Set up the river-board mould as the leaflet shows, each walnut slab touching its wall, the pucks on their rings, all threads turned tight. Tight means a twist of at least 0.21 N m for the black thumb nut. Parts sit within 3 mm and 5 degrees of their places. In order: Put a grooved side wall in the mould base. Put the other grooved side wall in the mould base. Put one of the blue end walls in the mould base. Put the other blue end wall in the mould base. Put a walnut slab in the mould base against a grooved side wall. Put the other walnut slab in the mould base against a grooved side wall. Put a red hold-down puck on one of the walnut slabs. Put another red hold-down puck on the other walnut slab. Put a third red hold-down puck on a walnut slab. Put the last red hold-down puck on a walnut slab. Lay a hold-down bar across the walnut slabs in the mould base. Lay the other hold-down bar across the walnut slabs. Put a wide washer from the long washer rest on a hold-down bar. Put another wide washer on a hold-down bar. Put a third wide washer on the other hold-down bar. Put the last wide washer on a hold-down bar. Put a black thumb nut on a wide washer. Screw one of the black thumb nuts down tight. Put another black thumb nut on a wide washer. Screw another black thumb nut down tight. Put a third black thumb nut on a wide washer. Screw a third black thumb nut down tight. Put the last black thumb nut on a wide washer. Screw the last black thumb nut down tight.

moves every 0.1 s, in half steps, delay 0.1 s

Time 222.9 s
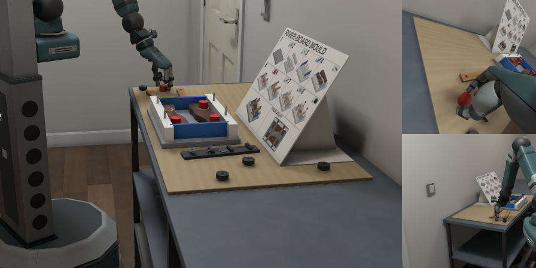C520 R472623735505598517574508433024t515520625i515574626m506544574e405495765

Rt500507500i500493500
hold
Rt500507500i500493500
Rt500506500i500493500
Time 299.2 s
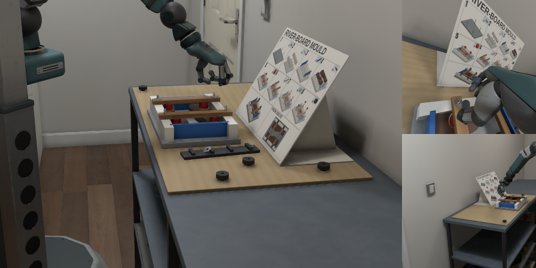C520 R515603657507599508588497453014t517526606i517567608m506544574e416501689

B496500496
B485500486
B469501471
R496498494 B455502457
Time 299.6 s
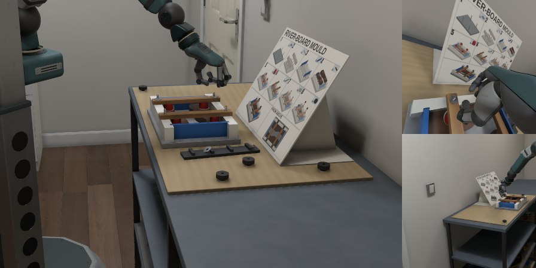C520 R512604650507599507587497451014t517526606i517567608m506544574e415501686

R496498494 B446502449
B443503447
B445503449
B453502456
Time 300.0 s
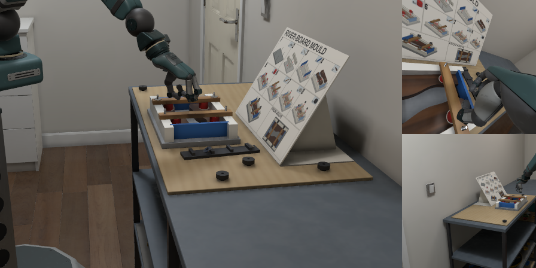C520 R490603609508599506579497438014t517526606i517567608m506544574e401501661

B466501470
B483500484
R505500505 B501500491
B519500484
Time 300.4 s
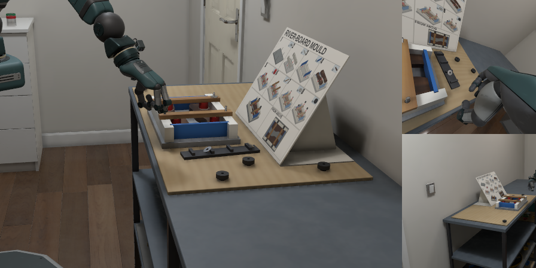C520 R476603589509599506574497432014t517526606i517567608m506544574e389501644

R502502500 B535499468
B548498454
B555498448
R500500500 B557497448
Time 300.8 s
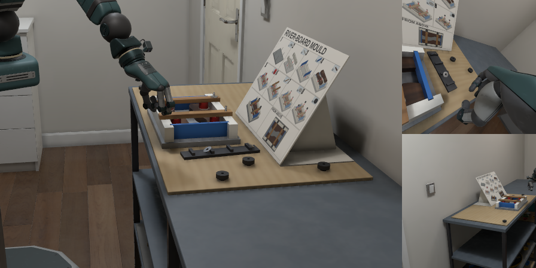C520 R479603586509599505568497427014t517526606i517567608m506544574e396502648

B552498451
B541498461
B526499476
R496498498
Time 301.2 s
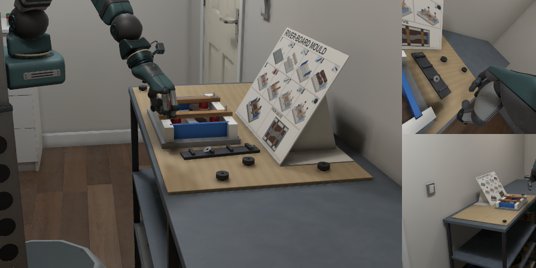C520 R483604580510599503557497418014t517526606i517567608m506544574e409501653

R500498500
hold
hold
hold
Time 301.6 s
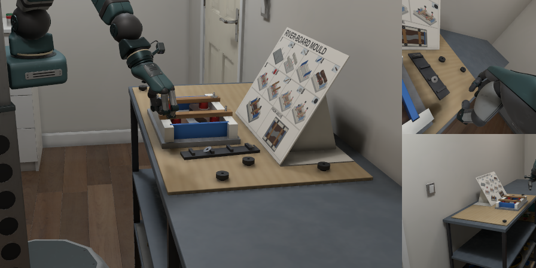C520 R483603580510599503556497417014t517526606i517567608m506544574e411501654

hold
R498500500
hold
hold
R520506504498490504500t500498500i500502500
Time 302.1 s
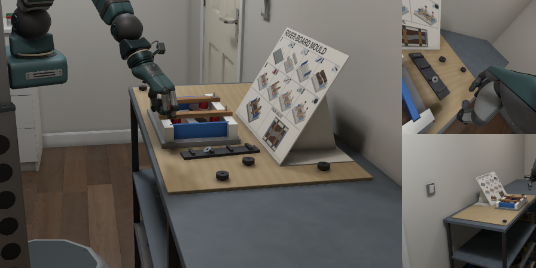C520 R483603580510599503556497417014t517526606i517567608m506544574e411501654

R542512507494480508500t498489502i498513502
R562518513492472512500i498513503
R572520517490468512500t498491502
R576520521490466512500t499495502
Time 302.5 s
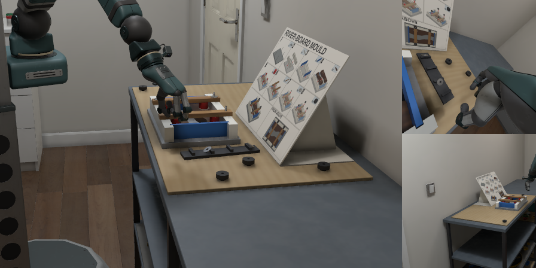C520 R490606581504600501566498425027t516518608i516577610m506544574e415505653

R578520523490466512500
R578520525488466512500
R578522527488466512500
R577522531488466512500
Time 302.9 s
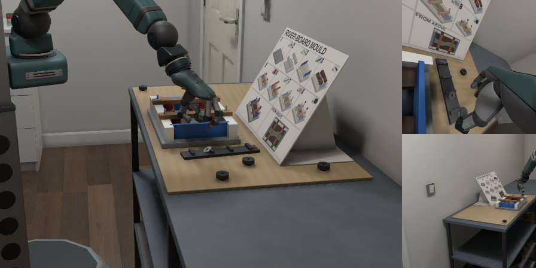C520 R504609584496600495580500440034t515513610i515580611m506544574e424514652

R577522533488466512500
R577520535488466510500
R575520535488466510500
R561518531490472508500
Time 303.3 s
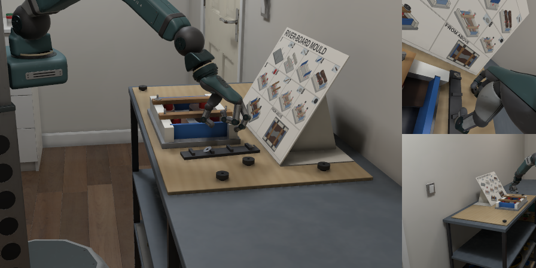C520 R521614591489598483594504465034t515513610i515580611m506544574e433524653

R544514523492480504500
R524506514496490502500
hold
hold
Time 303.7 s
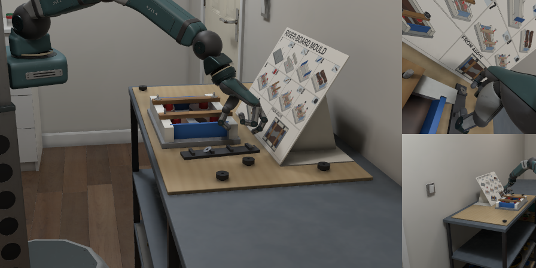C520 R531617595488596476598507479034t515513610i515580611m506544574e439532655

hold
R498500502500500500500t501496508i500508513
R496500502500498502500t500492513i500507514
R496500502t499493512
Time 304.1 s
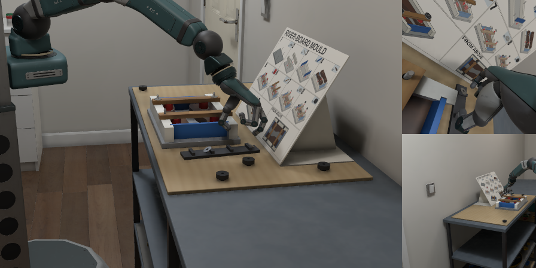C520 R531617595488596476598507480039t516511614i515586619m506544574e439532655

R496500502500498502500t501495507i500502504
R494500502500498504500i500502501
R494500500t502499501
R496500500500498502500t501498500
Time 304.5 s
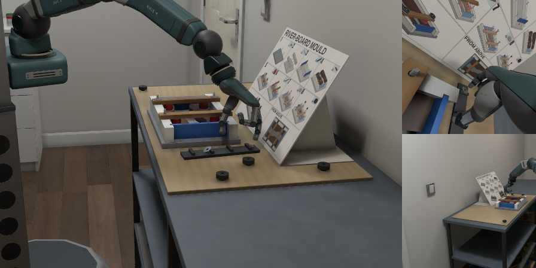C520 R529617596486596476598510481047t516505624i515590625m506544574e439531655

R496502502500498502500t499499500
Rt498499500
R498500500
hold
hold
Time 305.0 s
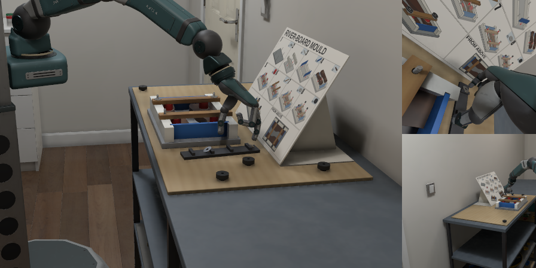C520 R529618596485596476598511482049t515503624i515590625m506544574e438531655

R500506500502500502500
R498512500
R498514500
R496510498
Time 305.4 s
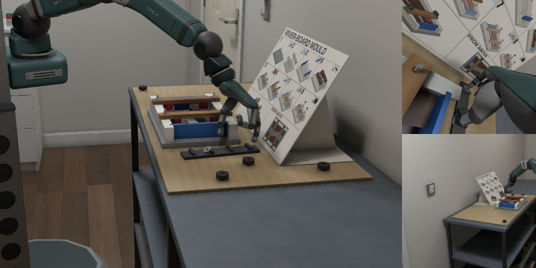C520 R529619596484596477598512482049t515503624i515590625m506544574e439532654

R496508498
R496506500
R496502500
R496498500500502500500
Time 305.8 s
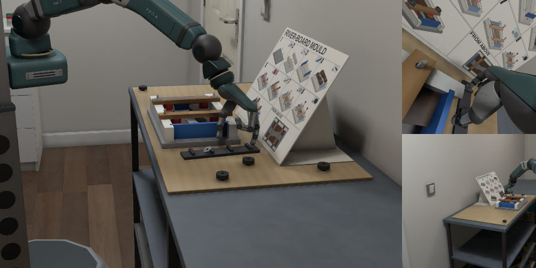C520 R528621596484596476598512482049t515503624i515590625m506544574e439532654

R496498498
R496498498
R494498498
R494498498
